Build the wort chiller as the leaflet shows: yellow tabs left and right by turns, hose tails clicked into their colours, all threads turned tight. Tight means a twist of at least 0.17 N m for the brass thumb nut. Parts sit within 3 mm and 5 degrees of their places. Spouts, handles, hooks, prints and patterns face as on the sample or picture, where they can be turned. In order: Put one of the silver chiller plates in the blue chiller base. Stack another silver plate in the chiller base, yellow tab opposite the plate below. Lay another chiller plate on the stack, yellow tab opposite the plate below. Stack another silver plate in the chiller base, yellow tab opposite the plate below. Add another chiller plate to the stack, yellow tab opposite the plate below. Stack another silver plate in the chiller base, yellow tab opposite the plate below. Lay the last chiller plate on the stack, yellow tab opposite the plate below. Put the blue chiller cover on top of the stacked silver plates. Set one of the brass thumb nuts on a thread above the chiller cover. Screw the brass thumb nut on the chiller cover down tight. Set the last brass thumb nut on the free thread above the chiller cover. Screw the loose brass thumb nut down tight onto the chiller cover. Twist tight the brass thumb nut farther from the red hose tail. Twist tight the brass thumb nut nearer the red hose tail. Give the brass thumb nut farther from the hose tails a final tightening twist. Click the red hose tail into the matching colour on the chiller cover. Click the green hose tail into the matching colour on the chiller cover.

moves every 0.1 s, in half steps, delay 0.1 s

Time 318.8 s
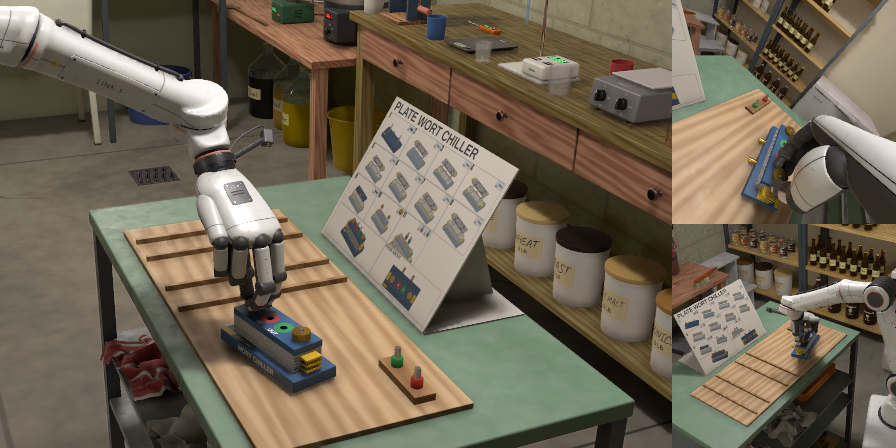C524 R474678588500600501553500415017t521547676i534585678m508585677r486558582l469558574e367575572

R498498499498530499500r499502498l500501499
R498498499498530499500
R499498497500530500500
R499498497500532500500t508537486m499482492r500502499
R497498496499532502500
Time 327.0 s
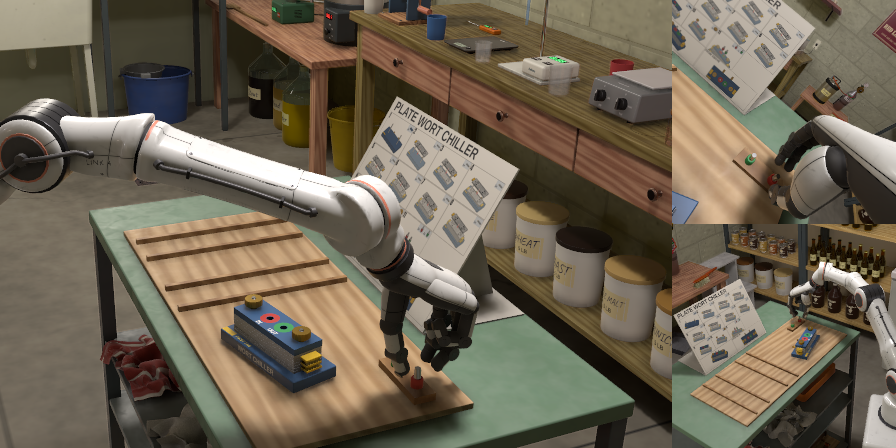C524 R535686553499600500585500552033t521539677i533593678m509594678r486557593l470555585e409606546

R497520501
R497518501
R497512501
R497504501
hold
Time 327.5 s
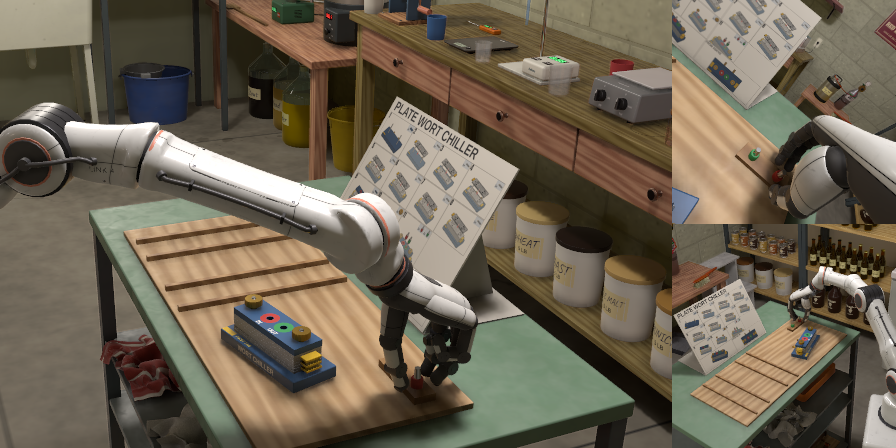C524 R535691553499600500585500552033t521539677i533593678m509594678r486557593l470555585e410607546

hold
Rt500504500i500496500m500497500
Rt500506500i500494500m500495500
Ri500494500m500495500
Rt500505500i500494500m500495500
Rt500504500i500494500m500495500
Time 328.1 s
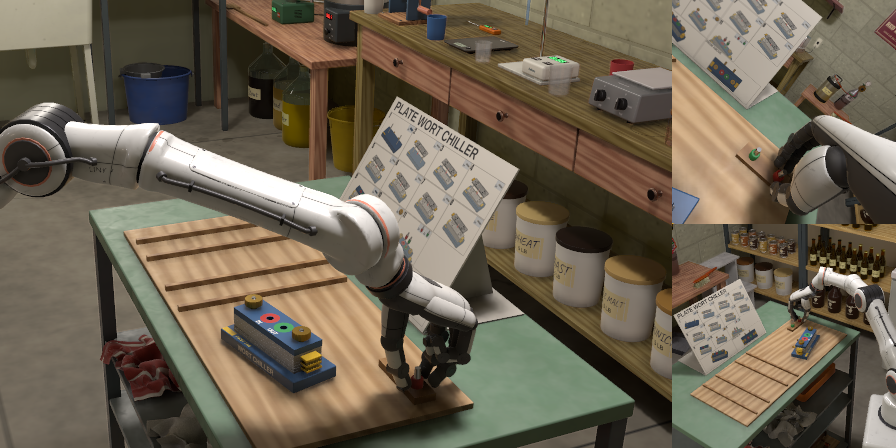C524 R535691553499600500585500552021t521545677i533587678m509589678r486557593l470555585e410607546

Rt500504500i500494500m500495500
Rt500505500i500494500m500495500
Rt500502500m500495500
Rt500500499i500499499m500495500
Rm500495500
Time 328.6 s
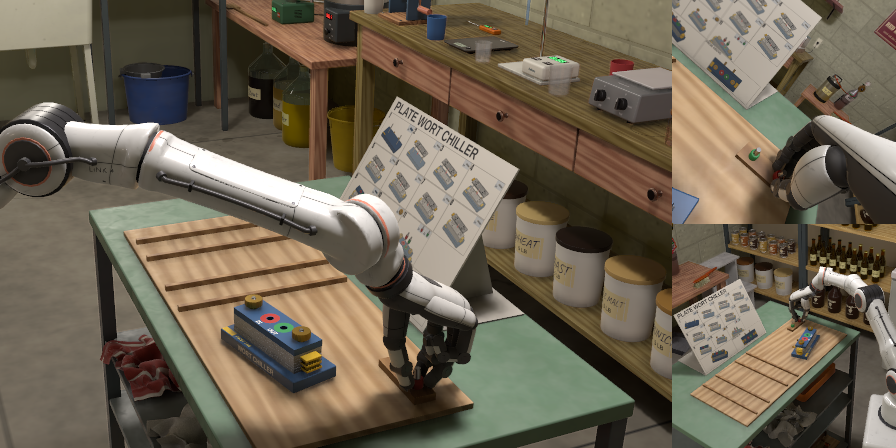C524 R535691553499600500585500552011t521548677i534580679m509580678r486557593l470555585e410607546

Rt500504499i500496499m500500499
Rt501516496i499491497m500496497r500501498l500501498
Rt502524493i498487496m500492495r500500496l501501496
Rt503526491i497486495m499489495r500500496
Rr500500496l501501496
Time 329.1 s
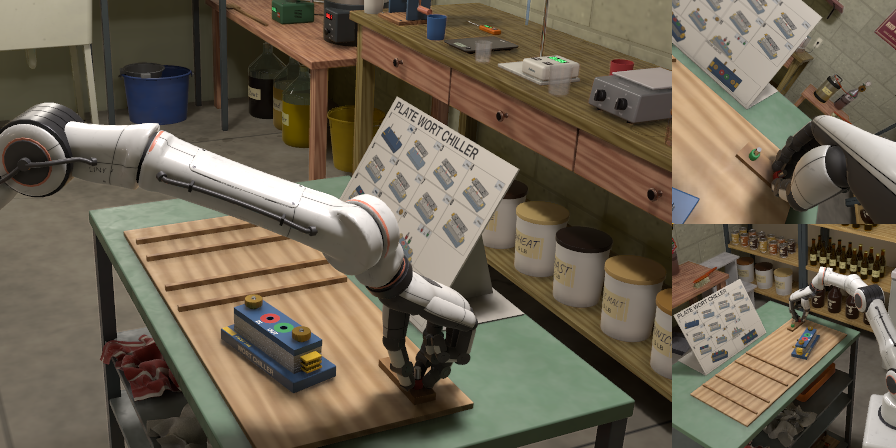C524 R535691553499600500585500552007t521551676i535579678m509579677r486557591l470556582e410607546

Rt503525491m499488495r500500496l501501496
Ri496486495r500500496
Rt504526491r500501496l500501497
Ri496485494r500501496l500501497
R496494500t504528490i496484494m499489494r499501496l500501497
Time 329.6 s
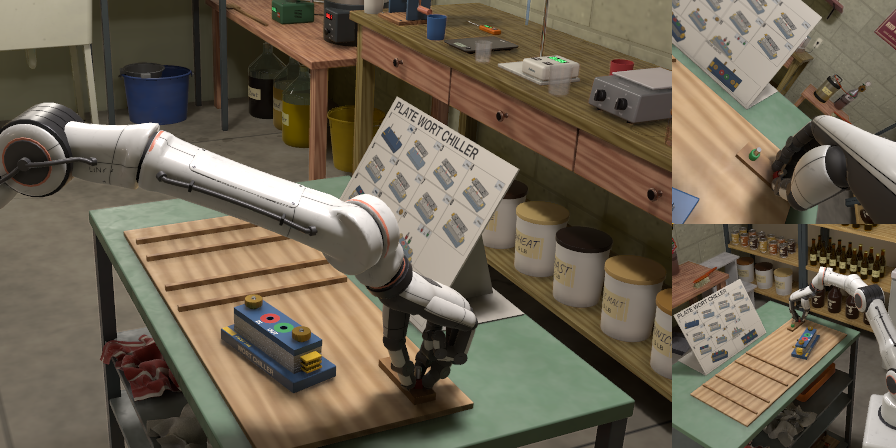C524 R535691553499600500585500552006t521552676i534579679m508578677r486558584l470558576e410607546

R498474499i496483493r499501497l500501497
R496450500t504528489m500488494r499501498
R480430508t504530488i496482493m500487494r500502498l500501498
R461424518500498500500t504531488
R437434530t505533487i495481492m499486493r500502499
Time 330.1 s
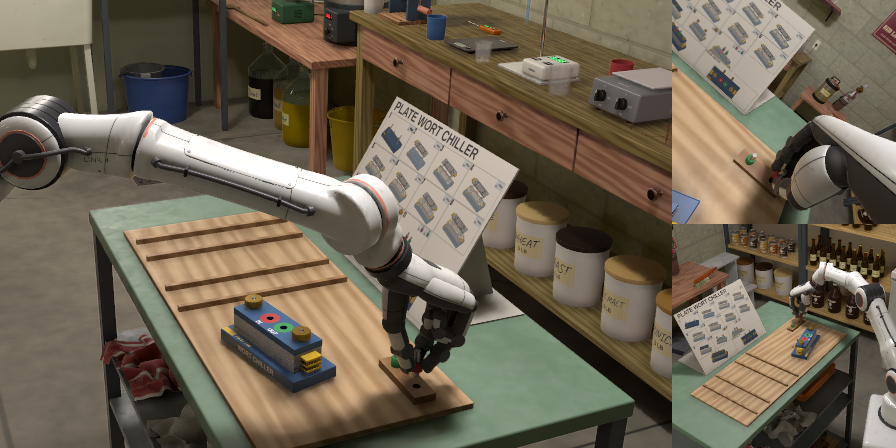C524 R533680554500600501585500552005t521552676i535579679m509578677r486559580l469559573e405600547

R417452538m499486492r499502499
R406462542
R405466543
R405474543
R405484545
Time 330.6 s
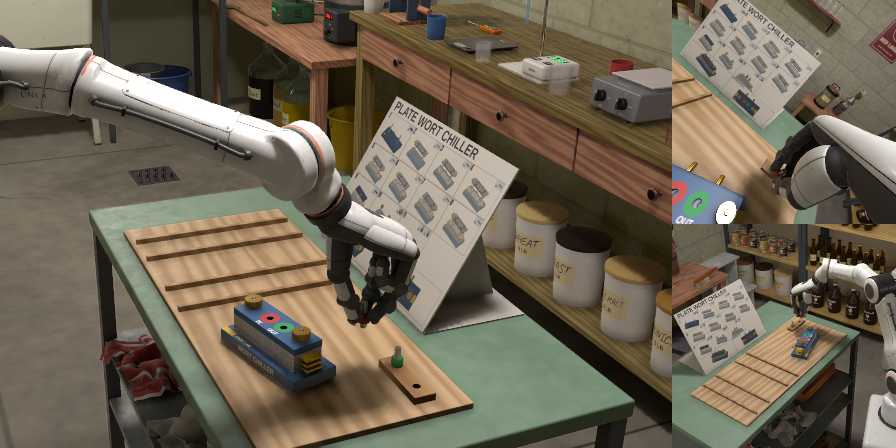C524 R508668566501600500585499553005t521552676i535579678m508578677r485561579l469560572e382581553

R405492545501498503500
R409496541
R421502535
R432508532
R451514524
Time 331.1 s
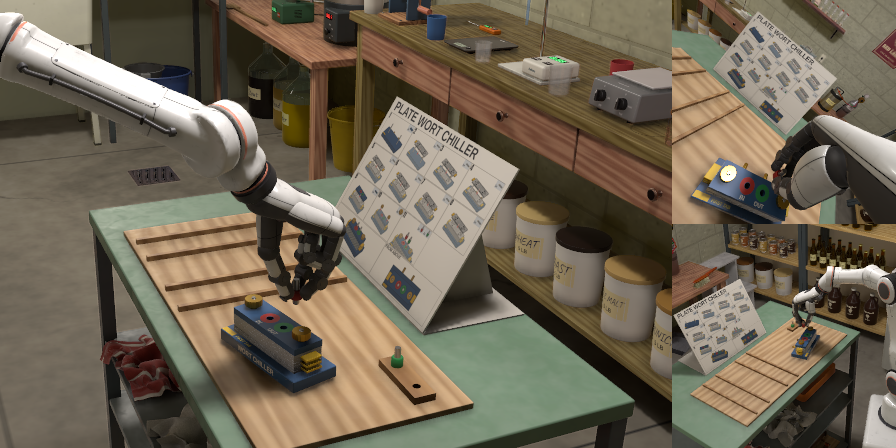C524 R487668576501600501585499553005t521552676i535579678m508578677r485561579l469560572e362572557

R468520515499498502500
R486520506
R495516502i494480491m499486493
R497510501501500503500
hold
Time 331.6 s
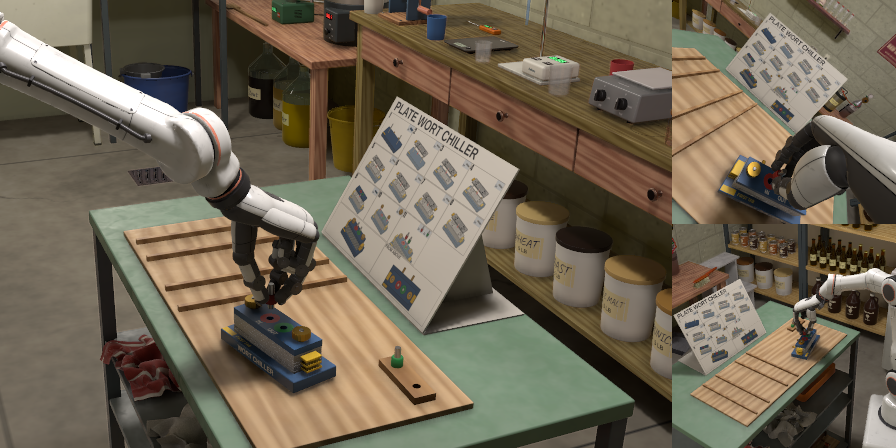C524 R481673579500600500584500554005t521552676i534579678m508578677r485561579l469560572e360571557

hold
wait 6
R500500500
hold
hold
hold
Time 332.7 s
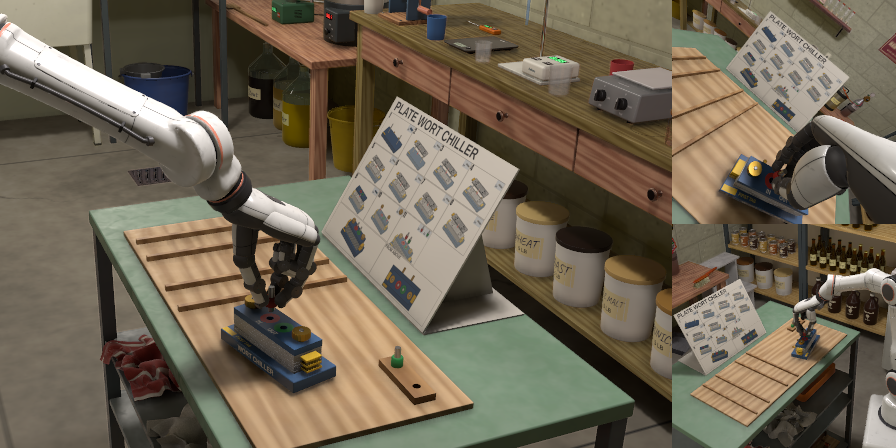C524 R481673579499600501584500554005t521552676i534579678m508578677r485561579l469560572e361572557

R498500499
R496504498
R496508498500498500500
R496508498
R498508499
R498506499
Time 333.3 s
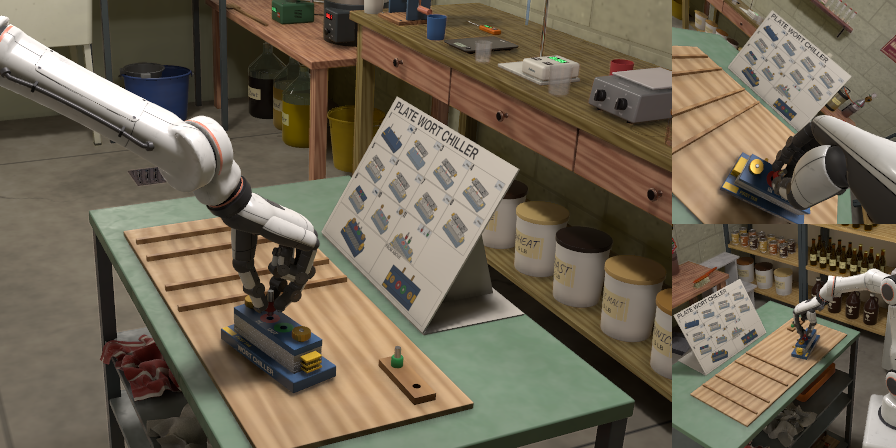C524 R481675578499600500584500554005t521552676i534579678m508578677r485561579l469560572e361572557

R498506499
R497506501i495479491m500487494
R499506502
R500504500
R498504499
